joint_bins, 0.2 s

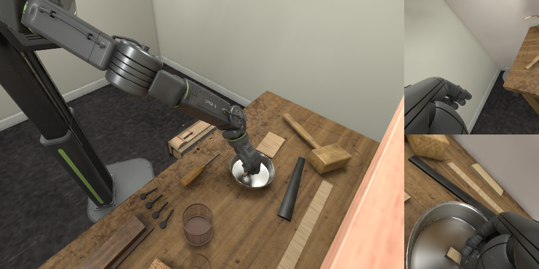R joints 68 46 -115 50 54 -43 99, 571 -509 937, -1 0 -100, 50 -87 0, 0, tips 13 36 103, 19 46 103, 6 48 105, -9 36 47, -18 35 43. L joints 155 13 -116 100 115 -69 77, 441 -25 1468, 0 0 -100, -100 0 0, 81, tips 13 10 103, 18 -89 104, 3 -90 105, -11 -90 102, -24 -88 86. Torso joints 938. Camera 298 -830 1518, 22 65 -73, 95 -31 1

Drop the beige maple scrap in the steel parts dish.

127 128 128 127 128 128 127 0 128 128 128 128 128 128 128 128 128 128 128 128 128 128 128 128 128 128 128 128 128 128 255 128 128 128 128 128 128 128 128 128 128 128 128 128 128 128 128
